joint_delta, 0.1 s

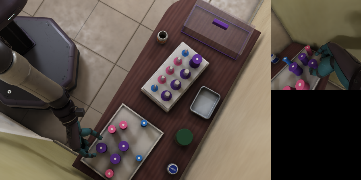R joints 2 60 7 102 27 -43 45, 668 11 94, 63 37 -68, 50 -87 0, 30, tips 15 16 124, 15 78 125, 6 44 74, -10 40 66, -22 39 59. Torso joints 788. Base. Camera 785 86 1463, -13 12 -98, 67 75 0

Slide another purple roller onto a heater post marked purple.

R498516500487500497501499t500500500i500500500m500500499l500500500
